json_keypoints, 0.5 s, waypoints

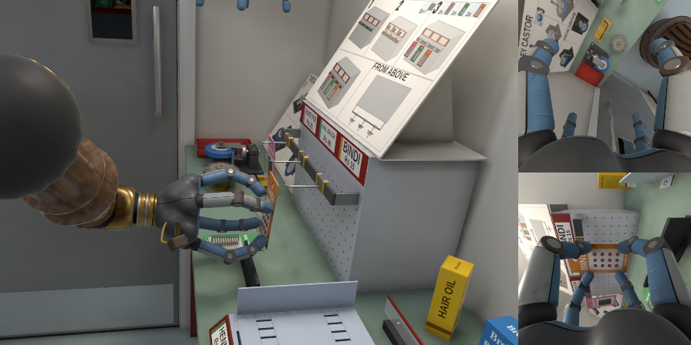R 686 49 126, 98 18 -10, -20 68 -71, 72, tips 0 -46 178, 45 -1 178, 0 46 178, -46 0 178. L 625 537 476, 0 0 -100, 0 -100 0, 195, tips 0 110 179, 110 0 179, 0 -110 179, -110 0 179. Base. Camera 670 -653 492, 2 93 -37, 100 1 6
{"right": {"points": [568.9, 26.7, 137.3, 695.3, 17.7, 158.2, 677.3, 79.8, 93.4], "thumb": [0.0, -45.6, 178.3], "index": [44.9, -0.8, 178.1], "middle": [-0.4, 45.6, 178.2], "ring": [-45.7, -0.1, 178.3]}, "left": {"points": [625.0, 537.3, 596.5, 624.7, 429.5, 476.6, 624.8, 644.9, 476.3], "thumb": [0.0, 109.8, 178.8], "index": [109.8, 0.0, 178.8], "middle": [0.0, -109.8, 178.8], "ring": [-109.9, 0.0, 178.8]}, "base": [0.0, 0.0, 0.000]}

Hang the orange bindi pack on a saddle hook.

{"right": {"points": [579.2, 24.2, 138.2, 704.2, 22.1, 154.2, 688.2, 74.6, 100.1], "thumb": [0.0, -40.3, 176.6], "index": [39.0, 2.1, 176.2], "middle": [3.6, 39.6, 176.2], "ring": [-38.7, -4.7, 176.2]}, "left": {"points": [624.8, 537.4, 596.5, 624.5, 429.5, 476.6, 624.6, 644.9, 476.4]}, "base": [-0.1, 0.2, 0.000]}
